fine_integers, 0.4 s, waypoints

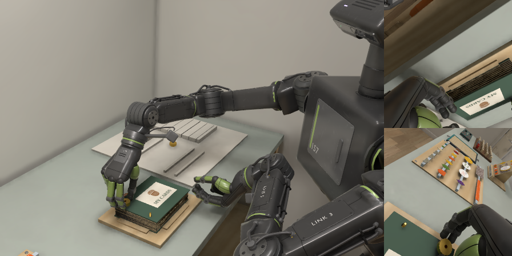R 552 -120 915, -3 2 -100, 63 78 0, 23, tips 14 28 124, 24 65 125, 6 66 124, -9 41 57, -22 40 52. L 359 -142 938, 82 -57 0, 6 10 99, 14, tips 15 -32 124, 24 -61 125, 6 -61 125, -10 -40 66, -22 -40 59. Base. Camera 567 738 1528, -18 -89 -42, -98 17 7
55154,-12033,91533,-10285,-29270,-164,2301,1400,2761,12396,2376,6542,12511,636,6583,12444,-915,4139,5690,-2191,4044,5166,35883,-14246,93833,13770,8295,6688,1413,1487,-3196,12437,2384,-6128,12531,606,-6090,12504,-967,-4033,6562,-2170,-3950,5934,0,0,0

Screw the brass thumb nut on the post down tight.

55235,-12057,91647,800,-31093,-573,492,1500,3259,12396,2376,6142,12511,636,6282,12544,-1015,4039,6590,-2091,3945,5966,35886,-14249,93842,13770,8295,6687,1441,1486,-3206,12437,2386,-6143,12491,601,-6138,12440,-967,-4034,6567,-2157,-3951,5945,-3,1,0
